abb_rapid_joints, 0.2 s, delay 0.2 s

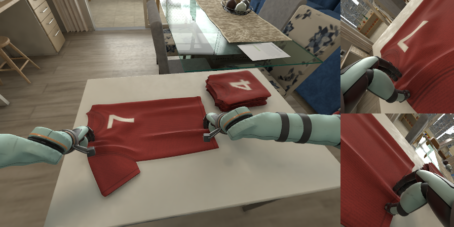R joints 62 71 -67 126 57 -81 103, 487 -213 13, 0 0 -100, 100 2 0, 30, tips 13 17 104, 17 59 105, 3 59 104. L joints 81 74 -91 128 54 -74 115, 480 215 13, 0 -1 -100, -100 -2 0, 32, tips 13 -15 104, 18 -60 105, 4 -60 105. Torso joints 173. Base. Head -8 38. Camera 188 -12 503, 63 -11 -77, -14 -99 3
T_ROB_R: MoveAbsJ [61.7,71.1,-66.7,126.3,57.4,-81.0,102.8], vmax, fine, tool0;
T_ROB_R: g_MoveTo 29.6;
T_ROB_R: Set_thumb [12.7,16.9,104.1];
T_ROB_R: Set_index [17.4,59.3,104.9];
T_ROB_R: Set_middle [3.2,59.0,104.5];
T_ROB_L: MoveAbsJ [80.8,74.2,-90.6,128.2,53.6,-74.3,115.3], vmax, fine, tool0;
T_ROB_L: g_MoveTo 32.0;
T_ROB_L: Set_thumb [12.8,-15.3,104.4];
T_ROB_L: Set_index [18.1,-59.7,105.0];
T_ROB_L: Set_middle [3.7,-60.1,104.7];
Set_torso [173.0];
Set_base [0.0,0.0,0.0];
Set_head [-8.0,38.1];

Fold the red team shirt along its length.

T_ROB_R: MoveAbsJ [61.9,70.4,-66.7,124.5,57.4,-80.0,101.5], vmax, fine, tool0;
T_ROB_R: g_MoveTo 19.7;
T_ROB_R: Set_thumb [12.8,22.5,105.2];
T_ROB_R: Set_index [17.4,53.7,105.8];
T_ROB_R: Set_middle [3.2,53.4,105.4];
T_ROB_L: MoveAbsJ [80.7,73.4,-90.5,126.5,53.5,-73.4,114.3], vmax, fine, tool0;
T_ROB_L: g_MoveTo 20.1;
T_ROB_L: Set_thumb [12.7,-22.0,104.6];
T_ROB_L: Set_index [18.1,-54.3,104.9];
T_ROB_L: Set_middle [3.7,-53.4,105.7];
Set_base [0.1,-0.1,0.0];
